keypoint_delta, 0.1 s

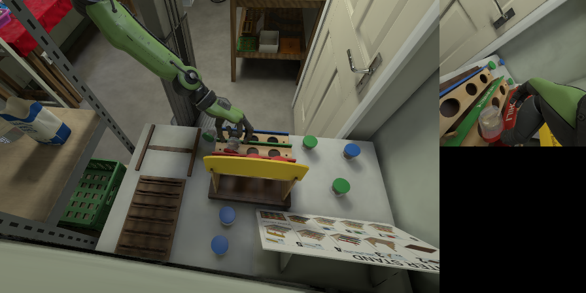R 13 561 369, 10 90 -42, 98 -15 -9, 56, tips 15 11 124, 23 82 126, 6 82 125, -10 40 66. Base. Camera 741, -5 85 52, 100 6 0

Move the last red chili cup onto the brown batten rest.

R497504500501508524488507503t500499500i500500500m500500500r500500500 B500500500
